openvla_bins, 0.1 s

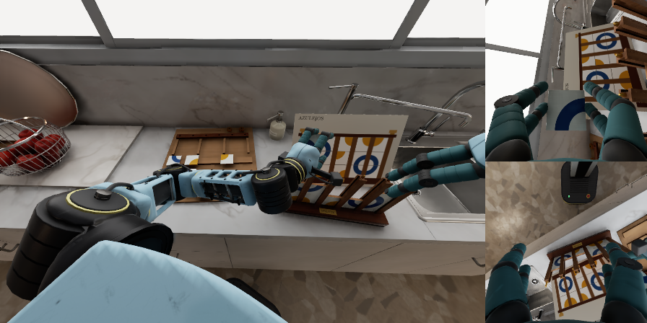R 306 60 246, 0 66 75, -85 -39 35, 112, tips 19 -66 131, 19 66 131, -19 66 131, -19 -66 131. L 204 -41 438, 68 -42 60, 2 83 56, 51, tips 18 33 131, 19 -34 131, -19 -35 131, -19 36 131. Base. Head 32 49. Camera 1532, 0 -66 -75

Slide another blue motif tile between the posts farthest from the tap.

128 128 128 128 128 128 255 128 128 128 128 128 128 128 128 128 128 128 128 137 140 129 136 132 126 116 128 128 128 128 128 128 128 128 128 128 128 128 128 128 128 128 128
